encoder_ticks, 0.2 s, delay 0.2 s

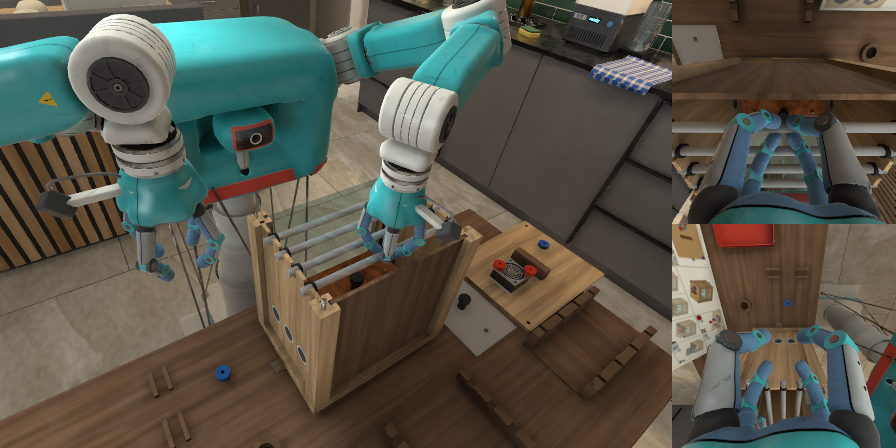R joints 97 60 -62 106 109 -103 -67, 421 -196 317, 0 -1 -100, -73 69 -1, 43, tips 0 -28 123, 28 0 123, 0 28 123, -28 0 123. L joints 113 38 -92 83 -64 81 21, 487 74 255, 0 0 -100, 73 -68 0, 12, tips 0 13 121, 14 0 121, 0 -13 121, -13 0 122. Torso joints 377. Base. Camera 769 -221 650, -61 43 -66, 52 85 7
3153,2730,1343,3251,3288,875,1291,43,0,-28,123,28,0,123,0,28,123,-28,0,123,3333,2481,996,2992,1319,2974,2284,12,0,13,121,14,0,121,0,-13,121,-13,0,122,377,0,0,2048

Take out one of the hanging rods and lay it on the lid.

3153,2730,1343,3250,3288,875,1291,43,0,-28,123,27,0,123,0,27,123,-28,0,123,3355,2484,1011,2971,1337,3007,2273,0,0,1,114,-6,0,109,0,5,110,7,0,109,377,0,0,2048
